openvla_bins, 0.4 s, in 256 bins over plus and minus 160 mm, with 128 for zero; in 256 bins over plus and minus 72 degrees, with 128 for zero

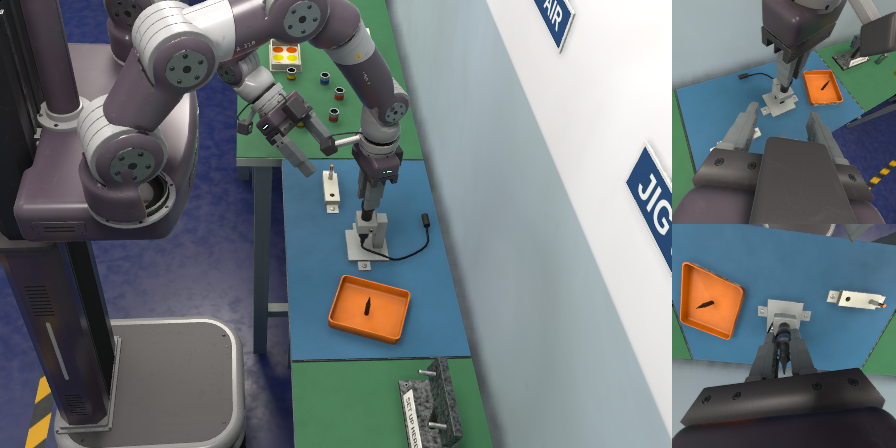R 61 -49 1337, -9 68 73, -36 -70 61, 21. L -31 -124 1344, 66 73 18, -50 60 -62, 70. Base. Camera 1077, 9 -68 -73

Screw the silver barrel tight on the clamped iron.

128 128 128 124 154 155 0 128 128 128 128 128 128 191 128 128 128
